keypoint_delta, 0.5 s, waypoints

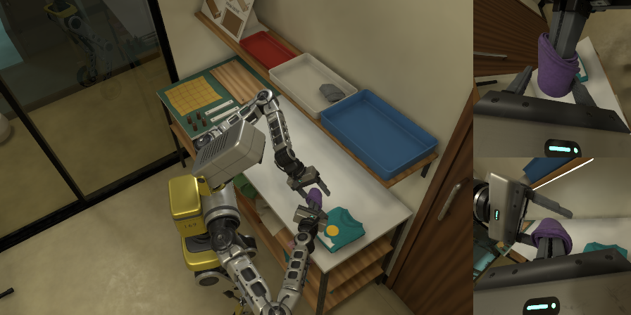R 161 1238 828, 30 16 94, 91 25 -33, 4. L 174 1251 852, 56 77 -32, -78 62 14, 75. Base. Camera 2331, -8 76 65, 99 11 0

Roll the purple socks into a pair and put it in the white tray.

R500500500504501499496499502 L499502501507497499505494502 B500500500
